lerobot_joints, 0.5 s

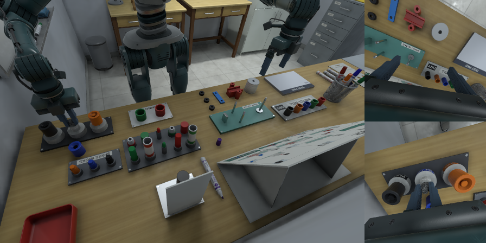R joints -33 52 20 111 54 -85 16, 262 -470 69, 0 -1 -100, 19 98 -1, 18. L joints 54 47 -57 95 67 -97 39, 480 270 178, 0 0 -100, 0 100 0, 110. Torso joints 507. Base. Camera 785 -370 531, -53 38 -75, 54 84 4
{"right_j1.pos": -32.9, "right_j2.pos": 51.9, "right_j3.pos": 19.6, "right_j4.pos": 110.6, "right_j5.pos": 53.6, "right_j6.pos": -85.1, "right_j7.pos": 15.8, "right_grip.pos": 16, "left_j1.pos": 54.0, "left_j2.pos": 47.1, "left_j3.pos": -56.8, "left_j4.pos": 94.7, "left_j5.pos": 66.7, "left_j6.pos": -96.6, "left_j7.pos": 39.3, "left_grip.pos": 100, "t1.pos": 507.2, "forward.pos": 0.0, "left.pos": 0.0, "turn_left.pos": 0.0}

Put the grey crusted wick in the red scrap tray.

{"right_j1.pos": -32.4, "right_j2.pos": 54.2, "right_j3.pos": 23.1, "right_j4.pos": 112.9, "right_j5.pos": 56.9, "right_j6.pos": -89.5, "right_j7.pos": 17.0, "right_grip.pos": 10, "left_j1.pos": 54.0, "left_j2.pos": 47.0, "left_j3.pos": -56.9, "left_j4.pos": 94.6, "left_j5.pos": 66.7, "left_j6.pos": -96.6, "left_j7.pos": 39.2, "left_grip.pos": 100, "t1.pos": 507.2, "forward.pos": -0.1, "left.pos": -0.1, "turn_left.pos": 0.0}
